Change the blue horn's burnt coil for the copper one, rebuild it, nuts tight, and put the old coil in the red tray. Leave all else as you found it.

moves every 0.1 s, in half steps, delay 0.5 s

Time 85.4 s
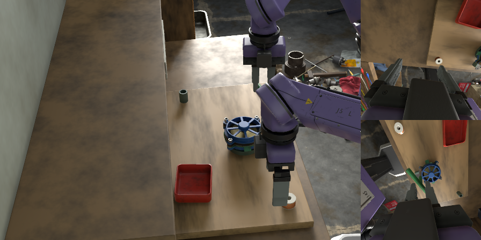C538 R534685516500600500402500519024e584624583 L533694444500600500501500600094e602638396

R500500500500638500500e500500500
R500500500500638500500e502500498
R500500500500638500500e504498497
R502500500500638500500e505496497
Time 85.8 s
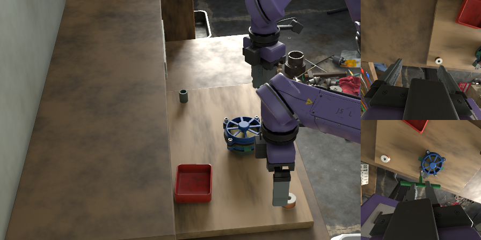C538 R534685516500600500448500586024e588622581 L533694444500600500501500600094e603638396

R500500500500638500500e521488482
R500516500500612500500
R500544500500568500500
R502554500
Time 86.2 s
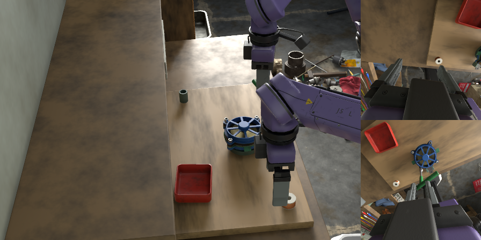C538 R534684516500600500529500596024e588622581 L533694444500600500501500600094e603638396

R500538500
hold
hold
R502500500500500500500
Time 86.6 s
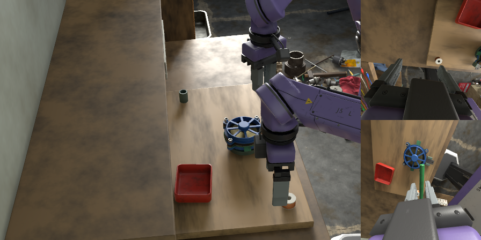C538 R534685517500600500589500545024e590621578 L533694444500600500501500600094e603638396

hold
R500500500500500500476
hold
hold
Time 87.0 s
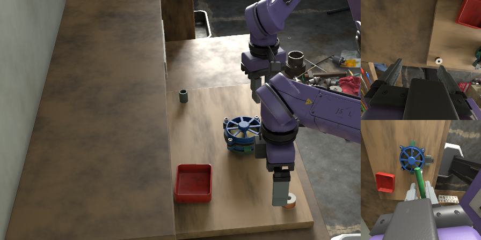C538 R534692516500600500594500534024e590621576 L533694444500600500501500600094e603638396

hold
R500498500500476500500
R500498500500432500500e468518533
R500498500498390500500
